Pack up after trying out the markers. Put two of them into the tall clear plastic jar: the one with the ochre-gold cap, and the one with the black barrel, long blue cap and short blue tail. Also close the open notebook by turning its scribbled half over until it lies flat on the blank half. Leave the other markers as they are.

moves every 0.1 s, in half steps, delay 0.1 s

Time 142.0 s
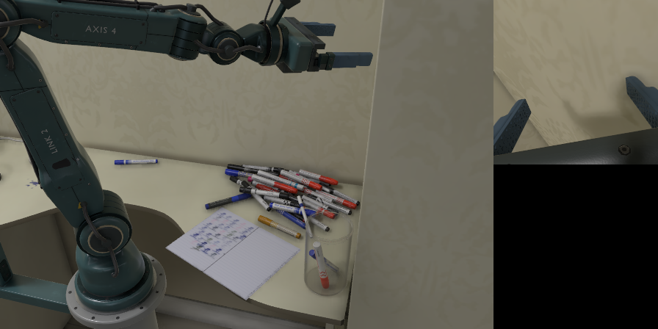C534 R540582461591518537536507407110

hold
R499504503497500499500
R494512507491502499500
R487526516482502498500
R481538523473502498500
R479548528467502498500
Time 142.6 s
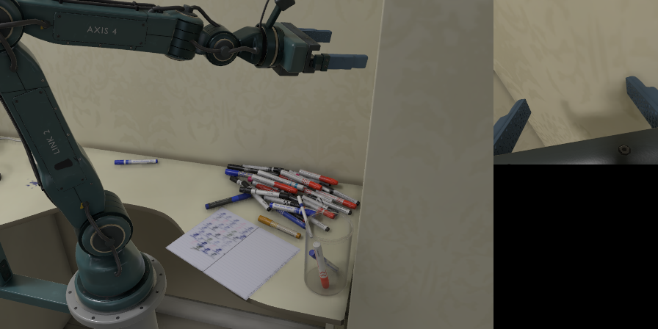C534 R537587464592521534535496407110

R476552531463502498500
R474554532461502498500
R474552532461502500493
R474552532461502500500
R474552532462500502487
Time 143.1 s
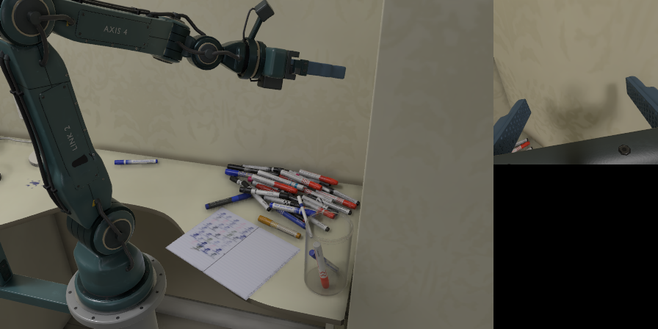C534 R531601472593530523534464413103

R474554532462500502500
R475554529462500502493
R475554529461498505500
R474554532462498506494
R474552532462496506500
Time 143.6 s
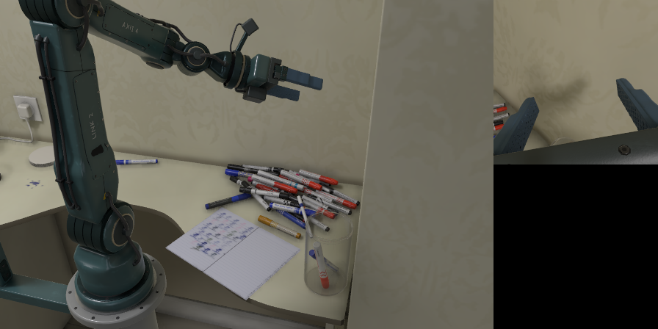C534 R524613480591538514536439429084

R474554532462496506494
R474554532462494508500
R472554533464494508493
R474552532465494509500
R474554532463494510494
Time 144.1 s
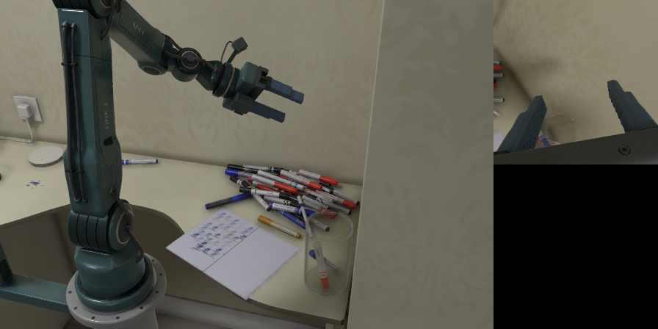C534 R517627488588547503543422455071

R473554530464492512500
R471554531464490512494
R474552532467490513500
R474554532465490514494
R473552530467490515500
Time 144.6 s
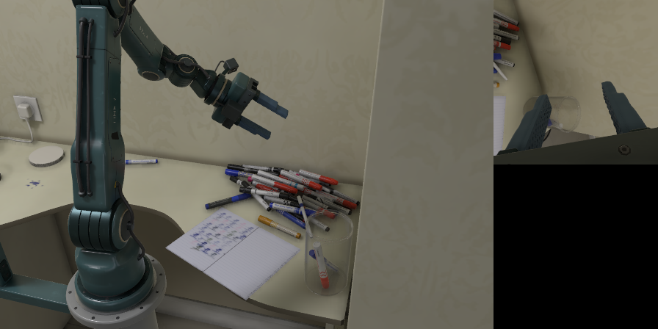C534 R510643497582556492555417488053

R472554533467488515493
R474554532467488515500
R473556530466488518494
R473556530469486519500
R473556530471484518495
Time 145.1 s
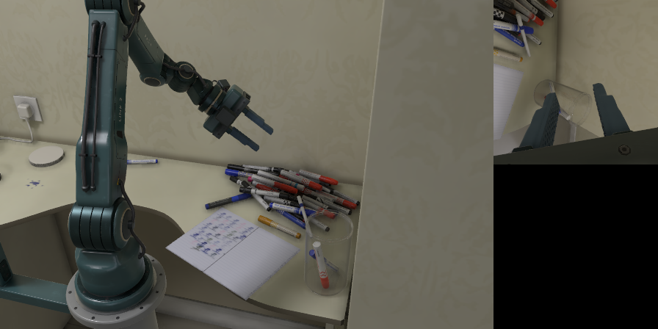C534 R502657505575564482566428519040

R473556530471484518500
R475554529471484518500
R477556528471484520500
R477558528474484521500
R479558528474482521500
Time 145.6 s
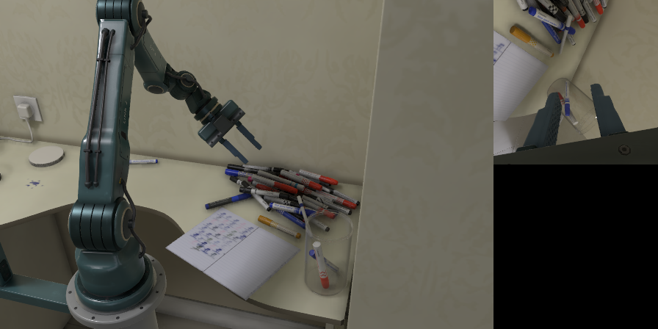C534 R496672513566571475572448546035

R480560525474480521497
R483562522474480521500
R488564518476480522500
R495566509478480521500
R501566502479480523500
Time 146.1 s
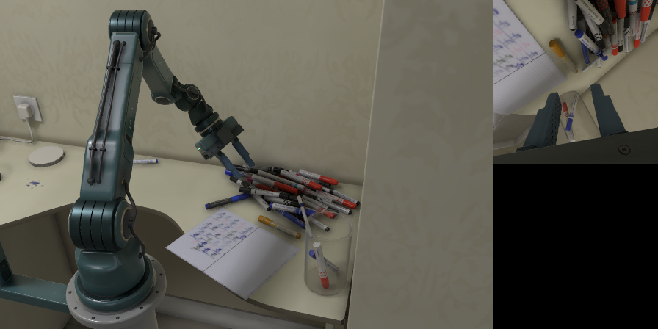C534 R492688518557576469569475568032

R509566496479478523500
R513560490481478523500
R515548488486482518500
R512534491490488513500
R507518495494494507500
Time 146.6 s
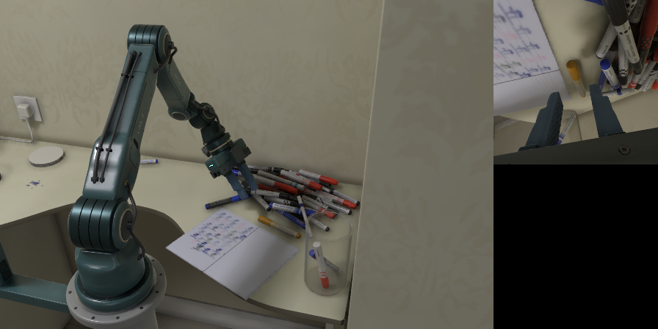C534 R495702516549580466559498580032

hold
hold
R502502499
R509512494
R516524487
R528538478
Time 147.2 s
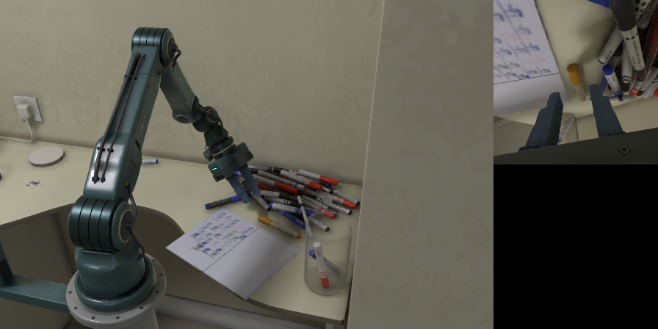C534 R496705515548581465558500581032

R535548473
R531544475
R523536482
R515524490
R510516494
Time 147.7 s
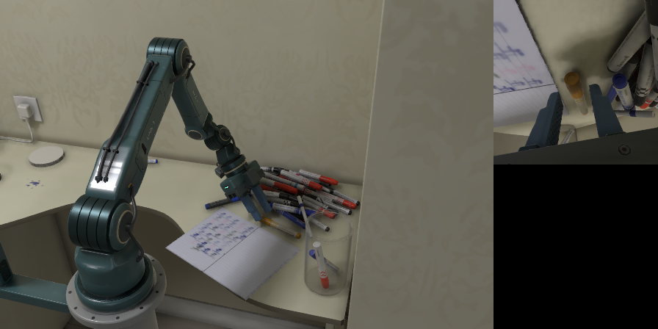C534 R503715509548581465559500581032

hold
hold
hold
R500500500500500500478
hold
hold
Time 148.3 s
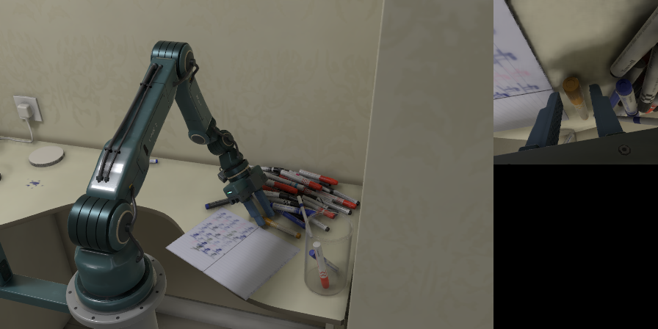C534 R504717509548581465559500581027

hold
hold
hold
R499500498500500500494
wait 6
R500492500
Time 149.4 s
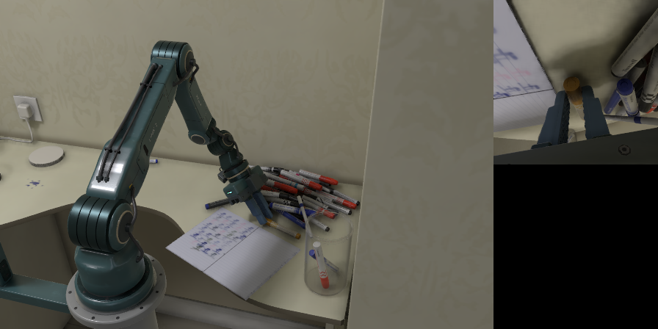C534 R504717509548581465559500581016

R500480500502502499500
R501462502505506496500
R501448502510510494500
R501438502517514489500
R501434502522518485500
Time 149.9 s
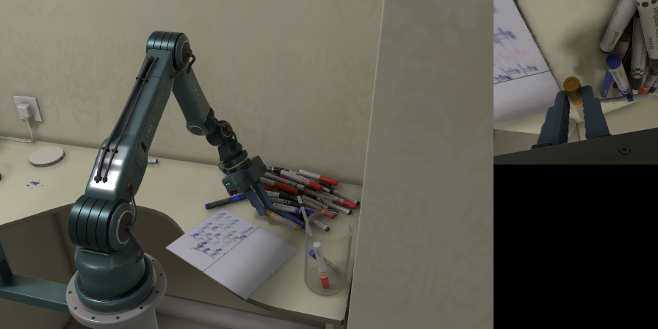C534 R504706509549581468564491577016

R501434504524522484500
R503434503526524485500
R503436501527524487500
R504434499527522487500
R506436498527522487500
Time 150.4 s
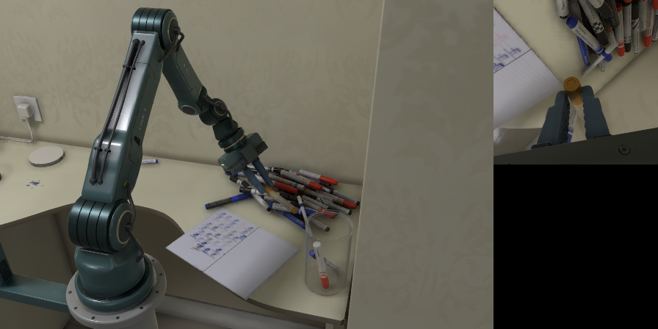C534 R505689509554581477575466557016

R507436495530522488500
R508436493530522488500
R511436489531522490500
R515440483531522490500
R517444478529522493500
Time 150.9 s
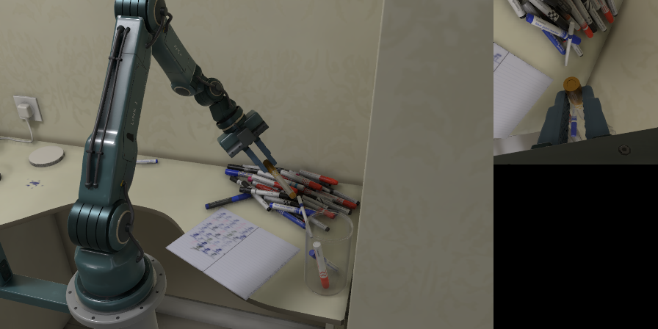C534 R508672507559580488579446529016

R519448473530522495500
R524450469530522495500
R527454466530522495500
R528458461531522496500
R529462459532520498500
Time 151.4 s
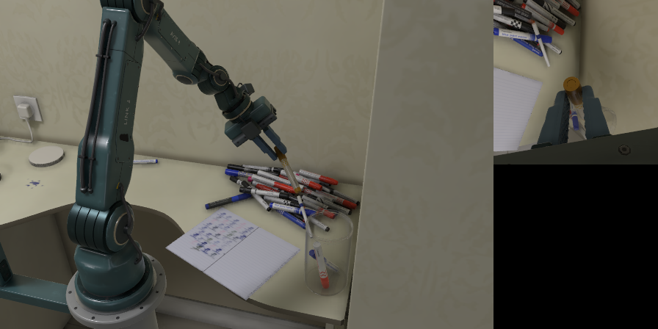C534 R514660498561579498579439497016

R531466458532520498500
R533468457532522498500
R532470455532522500500
R531472453533520502500
R533474453533520502500
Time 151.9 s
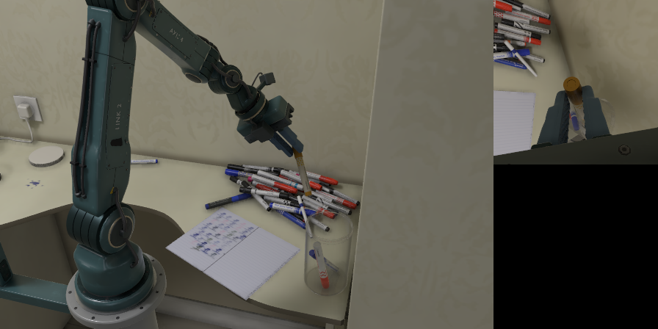C534 R522651487562578510575445464016

R535476452532520505500
R535480452532520505500
R535486452533520506500
R534492450531520507500
R536498449531520507500
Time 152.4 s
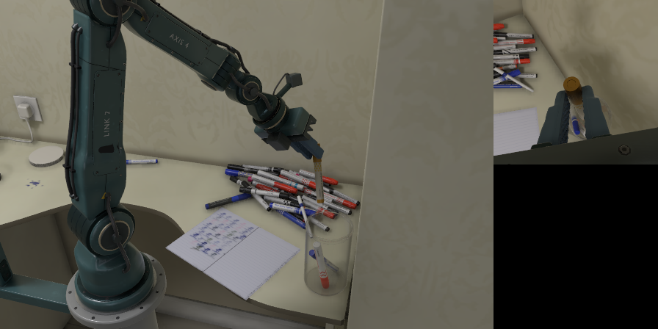C534 R531647474561576521568463437016

R534502450532520509500
R532506451530520510500
R532508455528518511500
R524508467521512509500
R515504479513508506500
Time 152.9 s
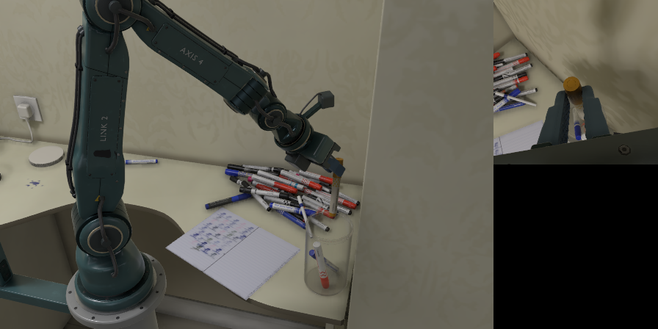C534 R539648462559575531559487420016

R506502489
hold
R500500500500500500500
R500500500
R500502500
R500514500
R500532500
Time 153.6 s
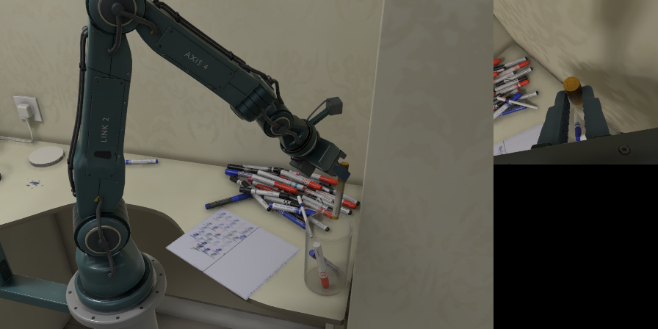C534 R540649461558575532558490419016

R500556500
R500574500
R500584500
R500586500
R499586498
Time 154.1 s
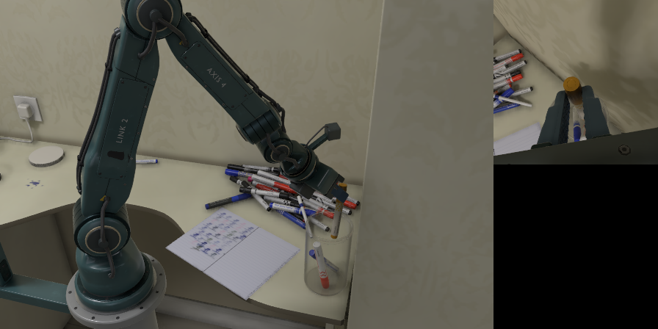C534 R540666461558575532558490419016

R499582498
R500570500
R500556500
R500540500
R500524500500500500510
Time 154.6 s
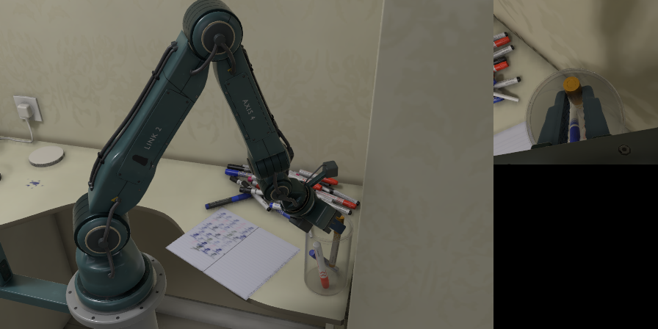C534 R540684461558575532558490419016

R500510500500500500508
hold
hold
hold
hold
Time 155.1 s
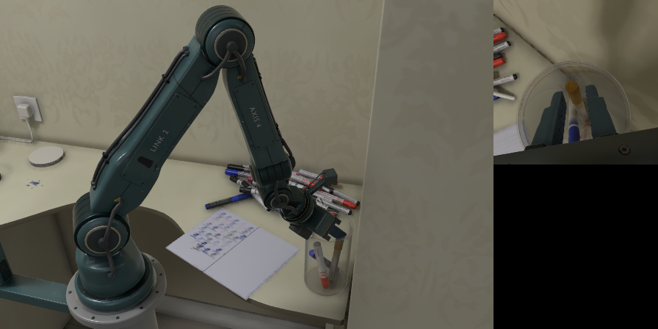C534 R540686461558575532558490419024

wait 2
R495490498
R490476497
R481456497
R470442501
R453444518501502502500
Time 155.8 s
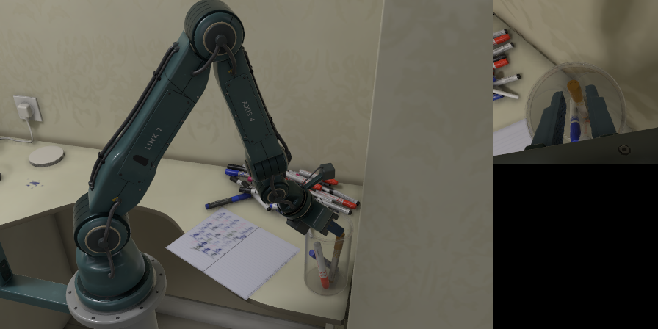C534 R537680460559575532558490419024

R442454538501504504500
R432468557501506504500
R428480567501506504500
R426492574501506504500
R429504575501506504503
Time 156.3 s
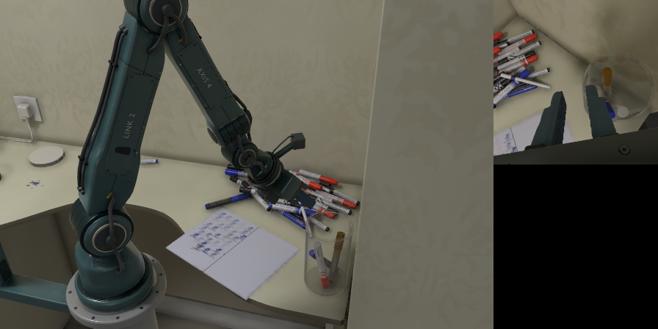C534 R521671473558576530555492417024

R430514579501506504500
R431524581501506504504
R430528579501506504500
R428530574501506504505
R422530569501506504500
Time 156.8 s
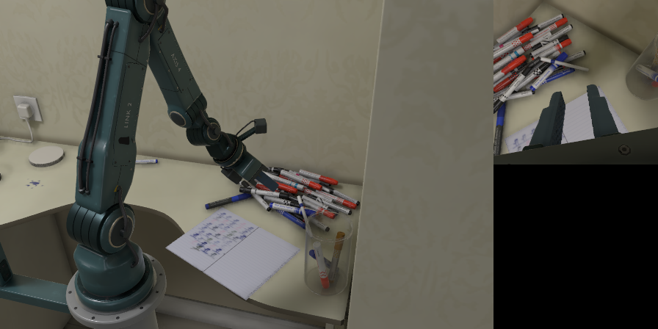C534 R503675493557577528550494414029

R418532560501506504500
R415530553501506504500
R411530546502506506500
R407532541502506506500
R406536539501506504500
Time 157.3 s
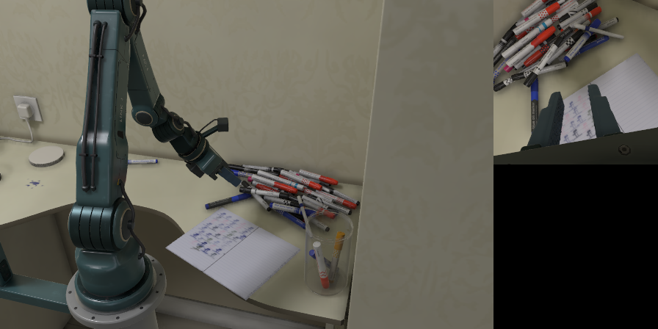C534 R480683508556579526545497411029

R412542539501506504500
R424548541501506504500
R443558546500506504500
R463564549500504504500
R485552538501504504500
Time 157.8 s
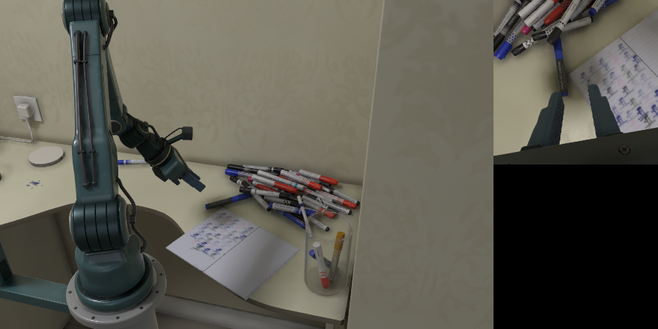C534 R461696519555580523540499408029

R497536525
R501518514
hold
R500500500
hold
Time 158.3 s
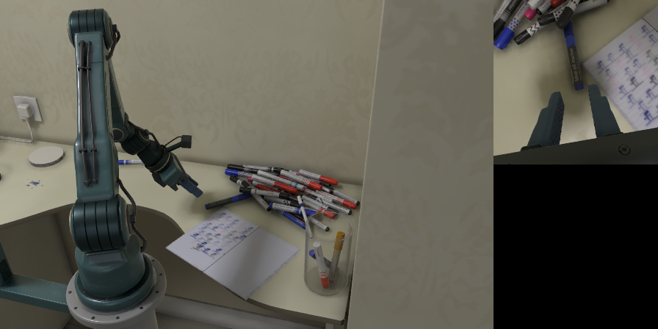C534 R460703524554581523539500408029

hold
hold
R508512503
R518528508
R529544512500502500500
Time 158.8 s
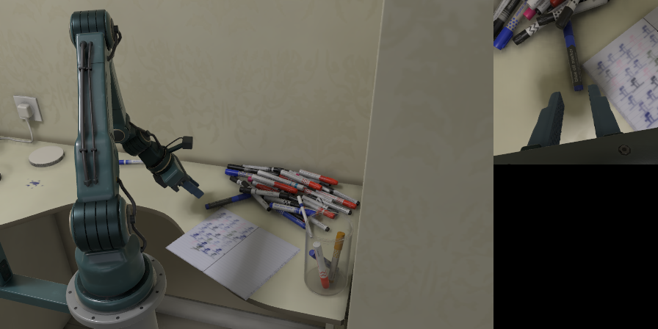C534 R462705524554581523539500408029

R534550515
R533548513
R525538509
R517526506
R510516505
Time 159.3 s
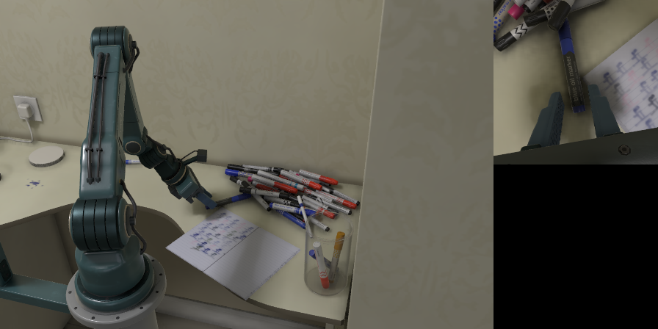C534 R469716527554581522538500407029

R505508502
hold
hold
R500498500500500500480
hold
R500500500
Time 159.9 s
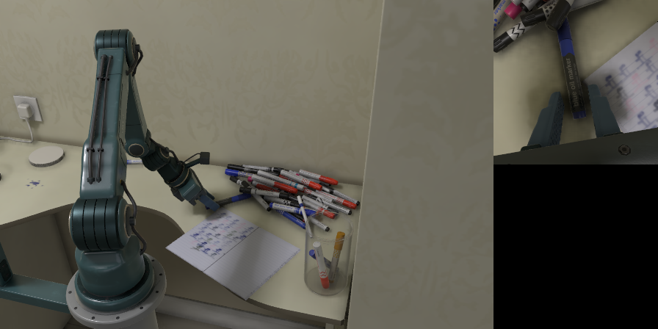C534 R470717527554581522538500407029

hold
hold
hold
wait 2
R492500497
R482498492
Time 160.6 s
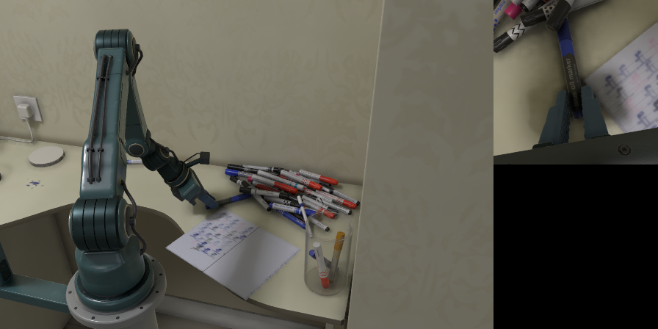C534 R470717527554581522538500407015

R467494487
R459488484
R464474484497498499500
R478460487496496500500
R493448492490488497500
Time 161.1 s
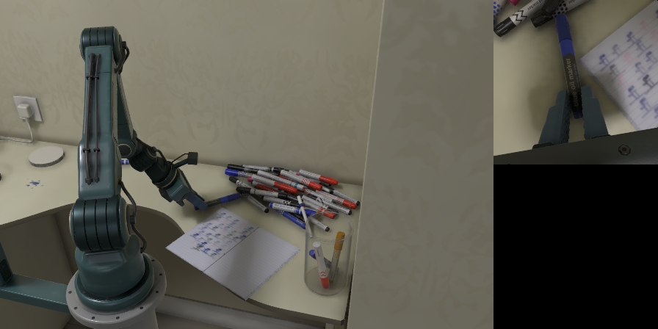C534 R462714524555581522538499408015

R507440491484482493500
R513438490482476492500
R516438487477472492500
R516440487477470490500
R516440487477470490500
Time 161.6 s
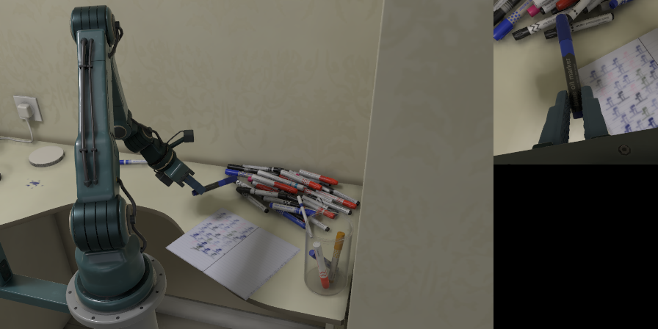C534 R463699521555581521554485417015

R520442486477472492500
R523442482476472492500
R526444479476470492500
R528446478477470492500
R532450477477470492500
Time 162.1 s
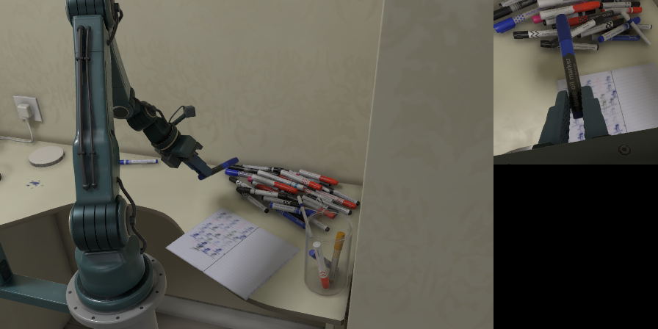C534 R468684517556581518571465440015

R533452474477470490500
R536456471476472492500
R538458470476472492500
R540460469476470492500
R541462469476470492500
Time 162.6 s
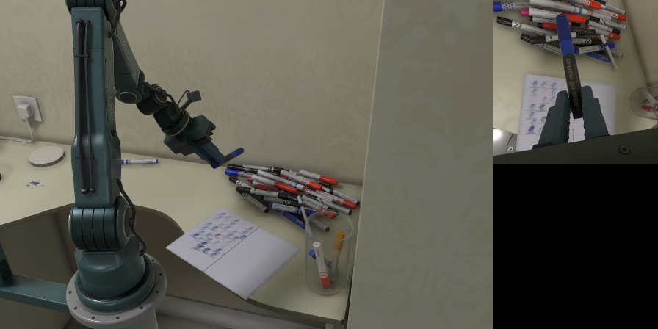C534 R477671510557581516581450469015

R543464468476470492500
R543464466476470492500
R544464465476470492500
R544468465476472494500
R544470465476472494500
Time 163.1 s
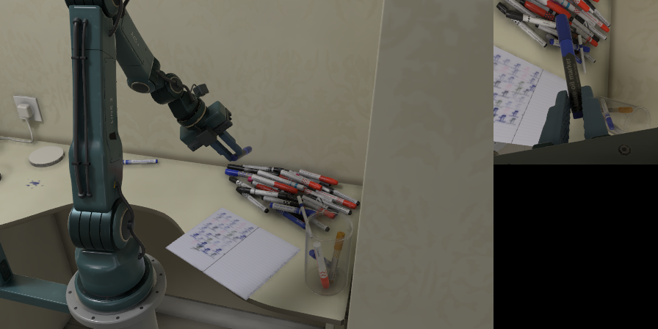C534 R490661501558581514581441507015

R544470465476470492500
R546470465476470492500
R546472465476472494500
R546474465474472495500
R546476465474470495500
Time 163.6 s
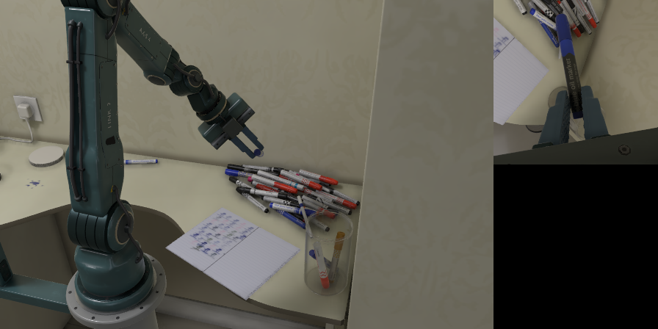C534 R502653491558580511571443540015

R547478462474470495500
R547480462476470494500
R549482461474470495500
R551484461474470495500
R549490461474472495500
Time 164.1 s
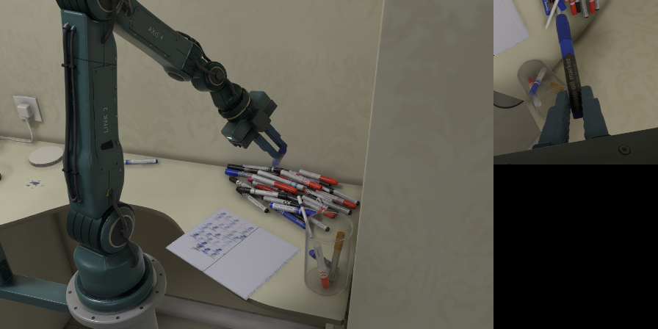C534 R514648481559580509554453570015

R551494461474472495500
R551496461475470497500
R551498461475470497500
R551502461475470497500
R551504461475472497500
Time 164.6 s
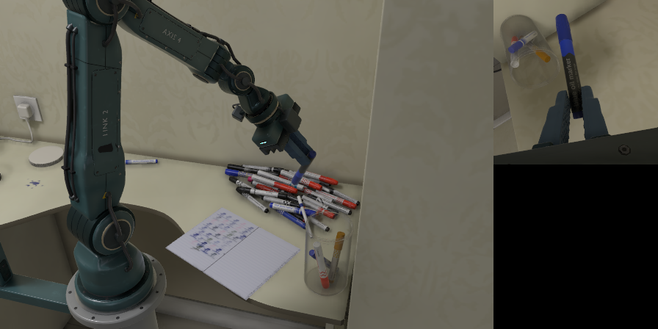C534 R528647471559580506531470590015

R549504461477472496500
R544504465477474496500
R532504472482480498500
R521502483488488498500
R512500491495494498500
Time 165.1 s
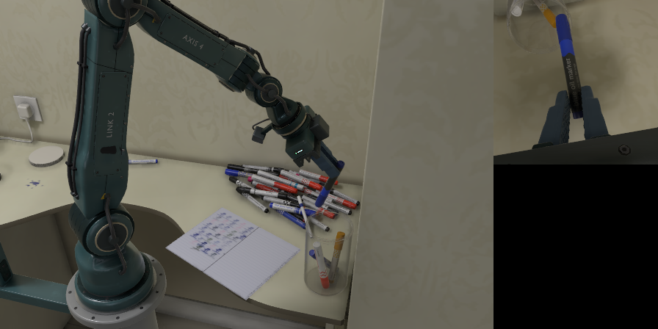C534 R539648462560580504510487599015

hold
hold
hold
R498514501
R500532500
